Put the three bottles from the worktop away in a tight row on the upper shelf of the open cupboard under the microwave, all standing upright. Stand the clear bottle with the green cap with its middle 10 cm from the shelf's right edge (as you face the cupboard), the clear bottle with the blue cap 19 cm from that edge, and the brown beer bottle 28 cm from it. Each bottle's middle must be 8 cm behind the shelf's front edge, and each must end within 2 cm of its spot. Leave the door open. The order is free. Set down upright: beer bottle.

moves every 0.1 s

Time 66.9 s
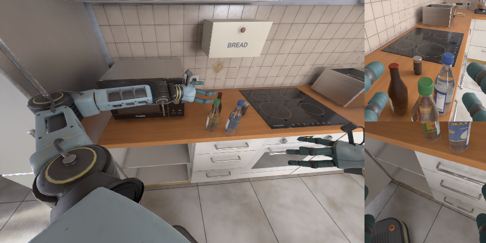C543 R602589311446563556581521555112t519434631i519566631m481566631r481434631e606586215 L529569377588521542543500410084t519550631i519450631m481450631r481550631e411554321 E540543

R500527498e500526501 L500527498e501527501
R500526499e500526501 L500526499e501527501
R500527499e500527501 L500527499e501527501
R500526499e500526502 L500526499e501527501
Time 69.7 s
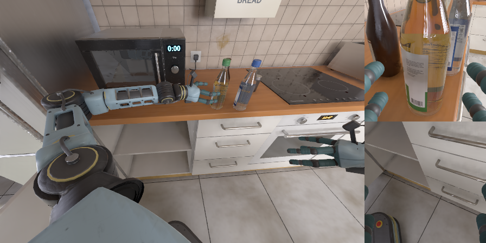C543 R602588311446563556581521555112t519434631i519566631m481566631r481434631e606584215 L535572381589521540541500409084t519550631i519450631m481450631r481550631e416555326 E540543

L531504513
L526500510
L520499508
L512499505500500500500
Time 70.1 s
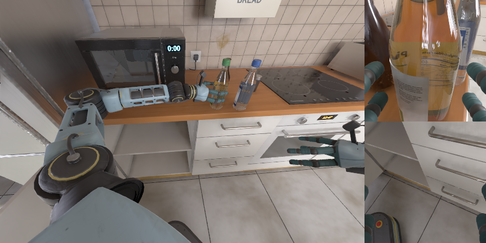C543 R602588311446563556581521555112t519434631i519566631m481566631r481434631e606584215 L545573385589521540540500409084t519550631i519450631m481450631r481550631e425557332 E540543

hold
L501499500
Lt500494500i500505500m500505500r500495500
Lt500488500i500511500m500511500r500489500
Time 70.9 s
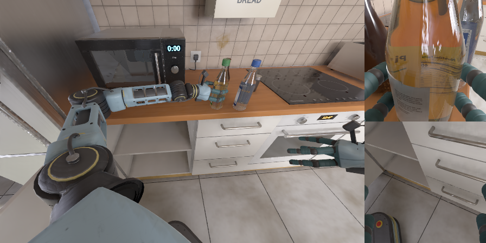C543 R602588311446563556581521555112t519434631i519566631m481566631r481434631e606584215 L546573386589521540540500409061t519539631i519462631m481461631r481538632e427557333 E540543

Lt500485498i500520497m500521497r500480497
Lt500476494i500533491m500534491r500467491
Lt500475494i500534490m500535490r500466490
Lr500467491
Lt500477495
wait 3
L500493496
L501486491500501499500
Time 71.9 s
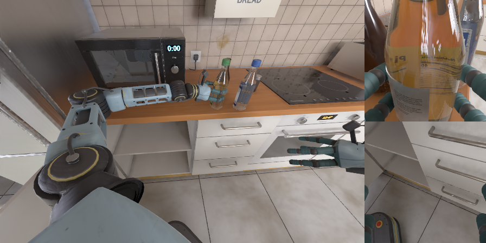C543 R602588311446563556581521555112t519434631i519566631m481566631r481434631e606584215 L546573385589521540541500409057t519536630i519463631m481463631r481536631e426557333 E540543

L503479479500503499500
L505475464501506499500
L507480448501508500500
L509489437500511500500
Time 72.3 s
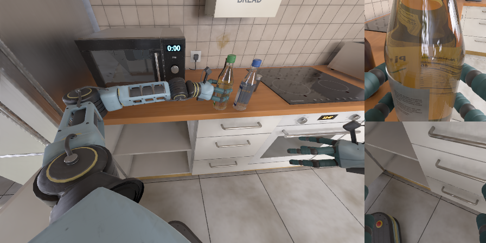C543 R602588311446563556581521555112t519434631i519566631m481566631r481434631e606584215 L547567376591521535536500407057t518536630i519463631m481463631r481536631e424555331 E540543

L509507434500514500500
L508523437500517500500
L504540445500518500500
L500550453500517500500
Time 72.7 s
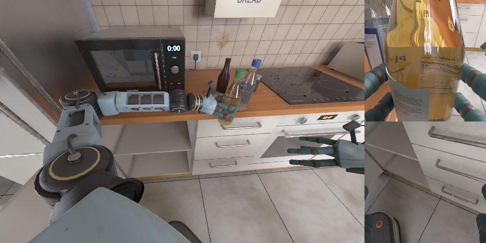C543 R602588311446563556581521555112t519434631i519566631m481566631r481434631e606584215 L550575354596521517517500401057t518536630i519463631m481463631r481536631e422557330 E540543

L493559464500514500500
L488564472500512500500
L482566480500509500500
L477566486500506500500
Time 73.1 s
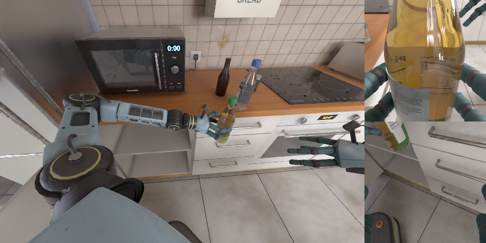C543 R602588311446563556581521555112t519434631i519566631m481566631r481434631e606584215 L547594346598521505505500400057t518536630i519463631m481463631r481536631e421559329 E540543

L472565493
L469563500500500500500
L465560506500497500500
L462558511500494501500
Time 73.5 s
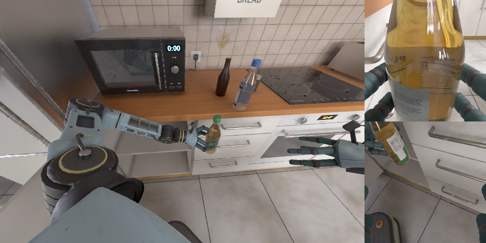C543 R602588311446563556581521555112t519434631i519566631m481566631r481434631e606584215 L535618346598520504504500400057t518536630i519463631m481463631r481536631e420563328 E540543

L459554516500490501500
L457551520500488501500
L456548523500486501500
L455546526500485501500
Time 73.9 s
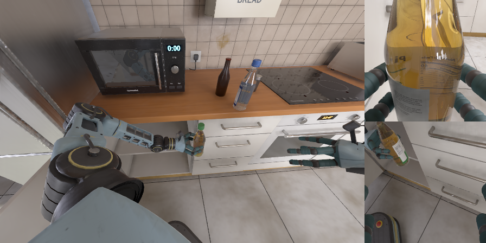C543 R602588311446563556581521555112t519434631i519566631m481566631r481434631e606584215 L521636353596521517518500402057t518536630i519463631m481463631r481536631e420567327 E540543

L456542528500485500500
L459538529500485500500
L467530525501487500500
L476521520501489501500
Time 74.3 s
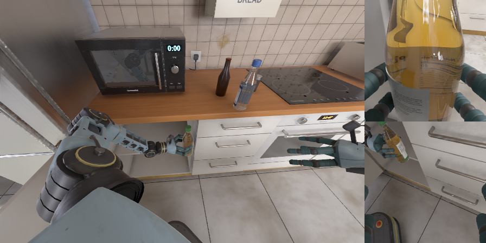C543 R602588311446563556581521555112t519434631i519566631m481566631r481434631e606584215 L509648362593521531532500405057t518536630i519463631m481463631r481536631e421572326 E540543

L486511512
hold
hold
hold
hold
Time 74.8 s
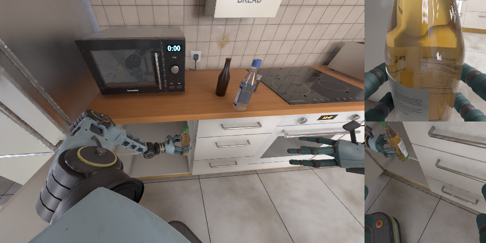C543 R602588311446563556581521555112t519434631i519566631m481566631r481434631e606584215 L505652366591521536537500407057t518536630i519463631m481463631r481536631e422574326 E540543

L495502505500497500500
L490506513500494500500
L483511528500489500500
L480512540500484500500
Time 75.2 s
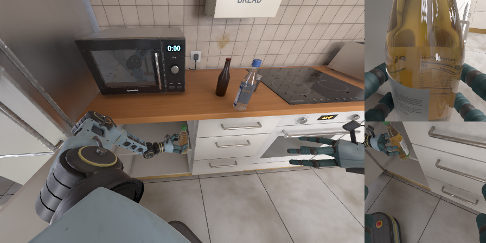C543 R602588311446563556581521555112t519434631i519566631m481566631r481434631e606584215 L502655372588521543544500410057t518536630i519463631m481463631r481536631e423576326 E540543

L479511549500481501500
L480508550500480501500
L482505545500481501500
L485504537500483500500
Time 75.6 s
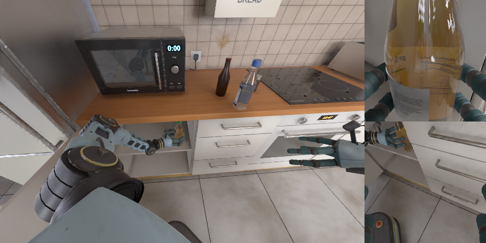C543 R602588311446563556581521555112t519434631i519566631m481566631r481434631e606584215 L495658388576522561562500422057t518536630i519463631m481462631r481536631e426580326 E540543

L488506528500486500500
L490507522500489500500
L493508515500492500500
L495509510500494500500
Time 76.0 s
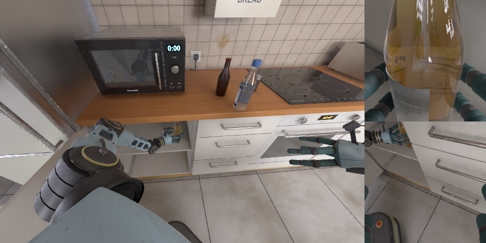C543 R602588311446563556581521555112t519434631i519566631m481566631r481434631e606584215 L492661396569522569571500430057t518536630i519463631m481463631r481536631e429584326 E540543

L497509505
L498509503
L499507501
L500506500501499501500
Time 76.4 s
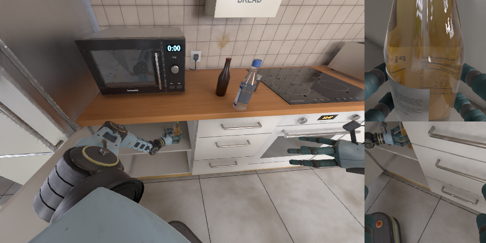C543 R602588311446563556581521555112t519434631i519566631m481566631r481434631e606584215 L491665398567522571573499432057t518536630i519463631m481463631r481536631e433587325 E540543

hold
hold
L500502499
L500502499499500500500
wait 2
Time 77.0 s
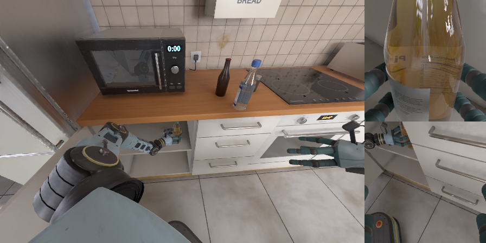C543 R602588311446563556581521555112t519434631i519566631m481566631r481434631e606584216 L491666398566522572574500432057t519536630i519463631m481463631r481536631e433588326 E540543

hold
L500503499t500488498i500518497m500518497r500483497
Lt500499500i500499500m500499500r500499500
Lt500502500i500498500m500498500r500502500
L499502499t500504500i500496500m500496500r500504500
Lt500509500i500493500m500493500r500509500
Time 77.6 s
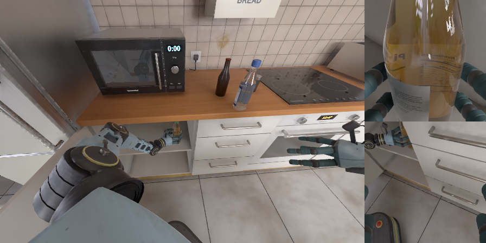C543 R602588311446563556581521555112t519434631i519566631m481566631r481434631e606584215 L492666398566522572573500432063t519539630i519460631m481460631r481539631e434589326 E540543

Lt500508500i500493500m500493500r500509500
Lt500505501i500496500m500496500r500505500
L500499499t500501501m500499500
hold
Lt500499500
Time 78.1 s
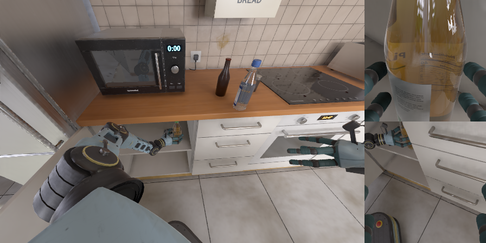C543 R602588311446563556581521555112t519434631i519566631m481566631r481434631e606584215 L491667398566522572573500432076t519546631i519455631m481454631r481546631e434588325 E540543

L500498499
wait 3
L500498499
hold
L497498496
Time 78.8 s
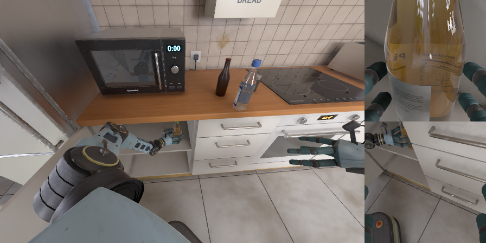C543 R602588311446563556581521555112t519434631i519566631m481566631r481434631e606584215 L491666398566522572573500432075t519545631i519455631m481454631r481546631e433588326 E540543

L490498490500502500500
L482497482500503500500
L475496476500504500500
L477493470501506500500
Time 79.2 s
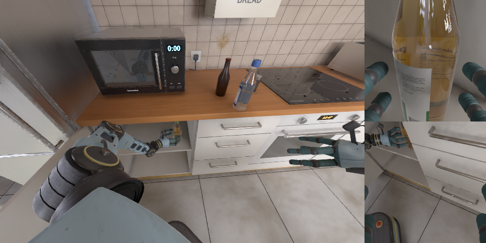C543 R602588311446563556581521555112t519434631i519566631m481566631r481434631e606584215 L487666393568523570572500430075t519545631i519455631m481454631r481546631e429586325 E540543

L485490466501509500500
L499486459501513499500t500505500i500495500m500496500r500504500
L514481451500517499500
L527477447500520499500i500496500r500504500
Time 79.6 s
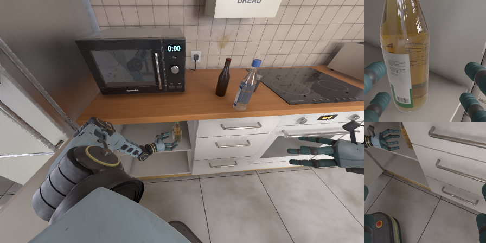C543 R602588311446563556581521555112t519434631i519566631m481566631r481434631e606584215 L484662380576522561563500422081t519549631i519452631m481452631r481548631e422580324 E540543

L535472447501521499500t500501500
L541468451501522499500
L544464456501521499500
L547461461500521499500
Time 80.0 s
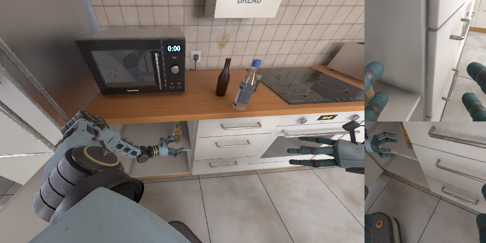C543 R602588311446563556581521555112t519434631i519566631m481566631r481434631e606584215 L497652363588522542543500410084t519550631i519450631m481451631r481550631e417572324 E540543

L549458466500520499500
L550456470500519499500
L550454473501518499500
L550452476501516499500
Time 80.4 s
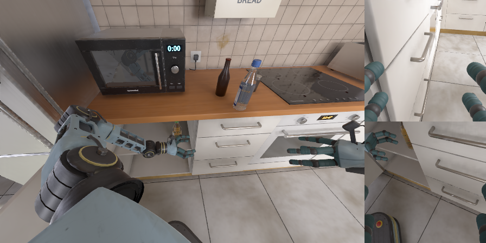C543 R602588311446563556581521555112t519434631i519566631m481566631r481434631e606584215 L513638352595521522523500403084t519550631i519450631m481450631r481550631e416567324 E540543

L549449479500515499500
L547447482500513500500
L545444485500511500500
L541441489501507500500
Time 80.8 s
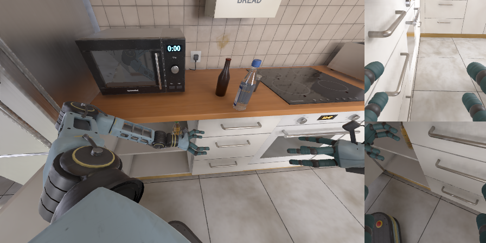C543 R602588311446563556581521555112t519434631i519566631m481566631r481434631e606584215 L529621346597521507508500400084t519550631i519450631m481450631r481550631e416564325 E540543

L537438493
L533436499
L529434506500498499500
L524436518500494499500
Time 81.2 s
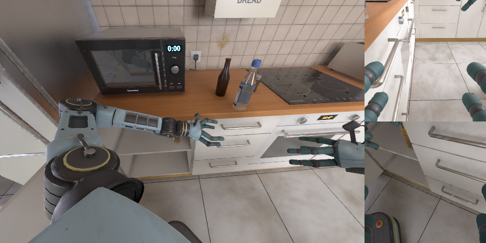C543 R602588311446563556581521555112t519434631i519566631m481566631r481434631e606584215 L541600345598521505505500400084t519550631i519450631m481450631r481550631e418561327 E540543

L518441530500490500500
L512447541500487500500
L507451549500484500500e509497506
L505456551500484499500e511500507
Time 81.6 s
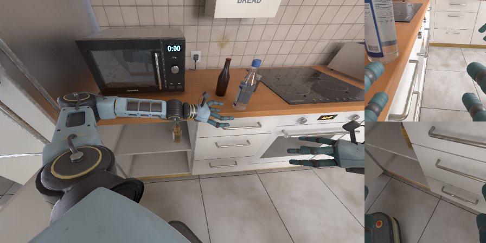C543 R602588311446563556581521555112t519434631i519566631m481566631r481434631e606584215 L547582357596521518518500402084t519550631i519450631m481450631r481550631e420557329 E540543

L505462549500485499500e513503508
L510471541500489499500
L515483530500493500500
L516492518501496500500
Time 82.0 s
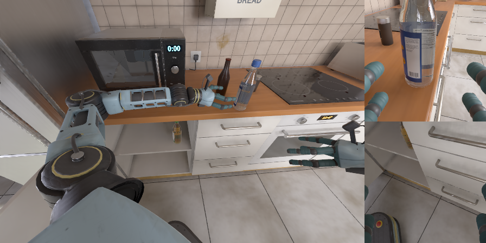C543 R602588311446563556581521555112t519434631i519566631m481566631r481434631e606584215 L549572371593521530531500405084t519550631i519450631m481450631r481550631e426558332 E540543

L511497508
hold
hold
hold
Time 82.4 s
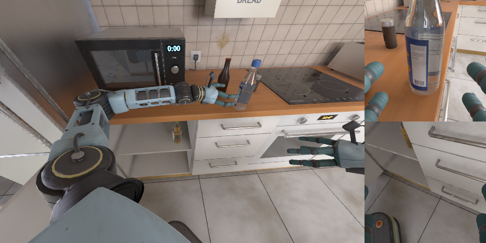C543 R602588311446563556581521555112t519434631i519566631m481566631r481434631e606584215 L553571374592521532533500406084t519550631i519450631m481450631r481550631e428559334 E540543

L500500499
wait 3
L500500499
hold
hold
L508500502
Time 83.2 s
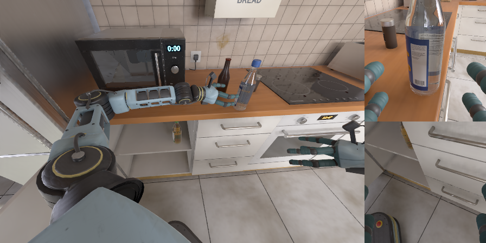C543 R602588311446563556581521555112t519434631i519566631m481566631r481434631e606584215 L553571375592521533533500406084t519550631i519450631m481450631r481550631e429559334 E540543

L517501505
L529503510
L537504513
L539503513
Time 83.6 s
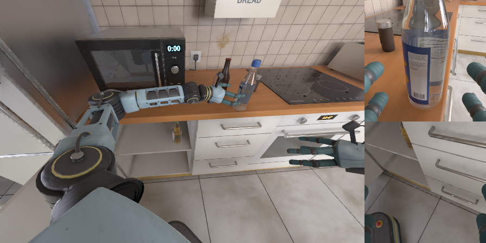C543 R602588311446563556581521555112t519434631i519566631m481566631r481434631e606584215 L561572378592521532533500406084t519550631i519450631m481450631r481550631e437561337 E540543

L536502512
L530501510
L524499508
L519499506
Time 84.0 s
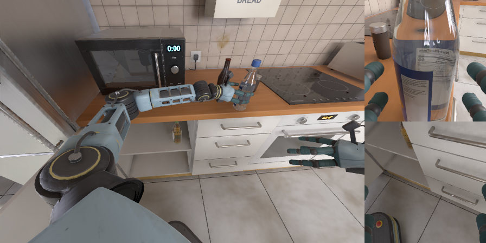C543 R602588311446563556581521555112t519434631i519566631m481566631r481434631e606584215 L573573382592521532533500406084t519550631i519450631m481450631r481550631e448562340 E540543

L515499505
L510499503
hold
hold
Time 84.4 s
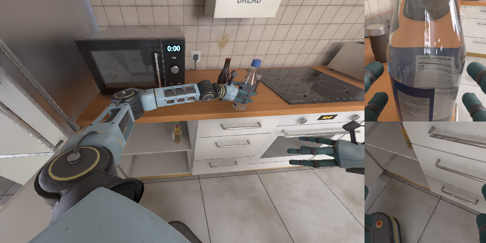C543 R602588311446563556581521555112t519434631i519566631m481566631r481434631e606584215 L576573383592521532533500406084t519550631i519450631m481450631r481550631e452562340 E540543

Lt500495500i500506500m500505500r500495500
Lt500488500i500512500m500511500r500489500
Lm500511500r500489500
Lt500489500i500512500m500511500r500489500
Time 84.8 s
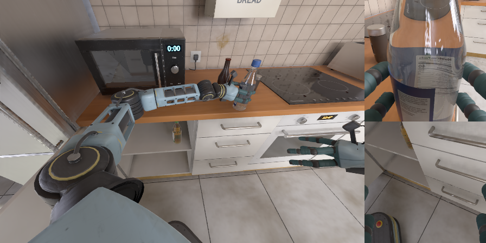C543 R602588311446563556581521555112t519434631i519566631m481566631r481434631e606584215 L576573383592521532533500406063t519540631i519460631m481460631r481540631e453562340 E540543

Lt500499500i500501500m500501500r500499500
Lt500493499i500510499m500510499r500490499
Lt500484497i500525495m500524495r500476495
Lt500475494i500537489m500537489r500463489
Lm500535490r500465490
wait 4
L498499499
hold
hold
hold
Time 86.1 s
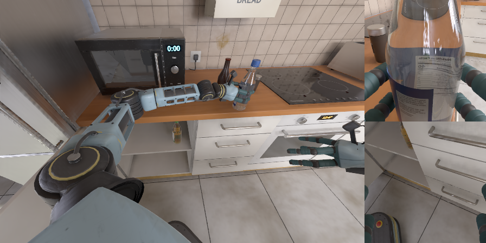C543 R602588311446563556581521555112t519434631i519566631m481566631r481434631e606584215 L576573383592521533533501406057t519536631i519463631m481463631r481537631e452562340 E540543

L497491495
L496484490500502500500
L491478477500504500500
L487476464500507499500
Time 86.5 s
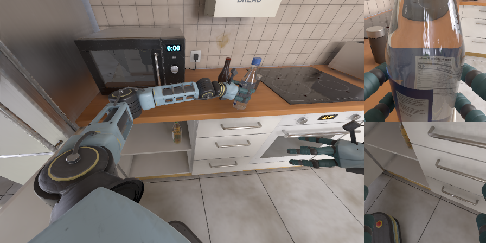C543 R602588311446563556581521555112t519434631i519566631m481566631r481434631e606584214 L575570380593521531532500405057t519536630i519463631m481463631r481536631e450560339 E540543

L480483451500509499500e472490496
L475493444500511499500
L470509444500512500500
L466524448500512500500
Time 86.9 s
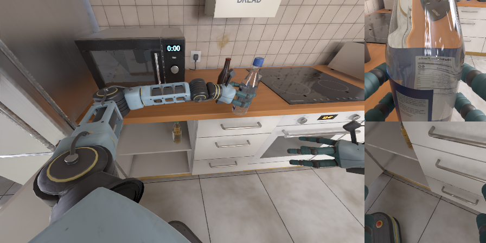C543 R602588311446563556581521555112t519434631i519566631m481566631r481434631e606584215 L567567364596521521521500402057t519536630i519463631m481463631r481536631e439558338 E540543

L463537457500510500500
L461544464500509500500
L459548471500507500500
L457548477500505500500
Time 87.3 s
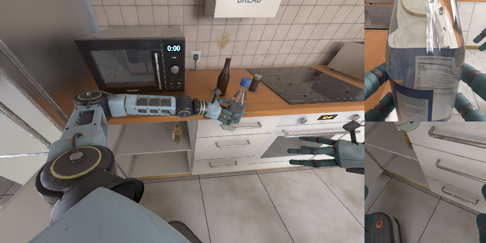C543 R602588311446563556581521555112t519434631i519566631m481566631r481434631e606584215 L556579353597521512512500401057t519536630i519463631m481463631r481536631e426559332 E540543

L455549482
L454549485
L453549488500500500500
L452548491500499500500
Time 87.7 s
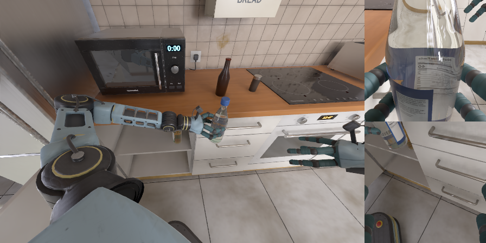C543 R602588311446563556581521555112t519434631i519566631m481566631r481434631e606584215 L539598348597521509509500400057t519536630i519463631m481463631r481536631e416558326 E540543

L450547494500497501500
L449546497500495501500
L448545500500493501500
L447545502500491500500
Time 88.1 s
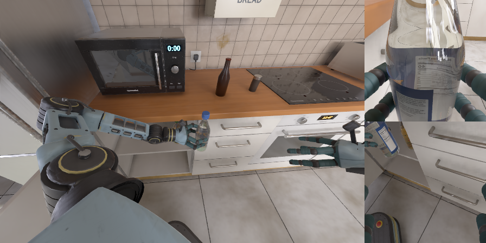C543 R602588311446563556581521555112t519434631i519566631m481566631r481434631e606584215 L525612347597521513513500401057t519536630i519463631m481463631r481536631e410557320 E540543

L447544505500489500500
L446543506500487500500
L446541508500485500500
L446541510500484501500
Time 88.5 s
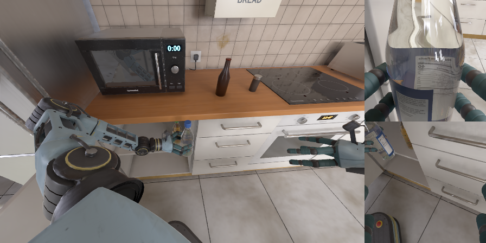C543 R602588311446563556581521555112t519434631i519566631m481566631r481434631e606584215 L505629350594521527528499404057t519536630i519463631m481463631r481536631e408557318 E540543

L446540513500482501500
L448540516500482501500
L450538521501481501500
L455534524501482501500
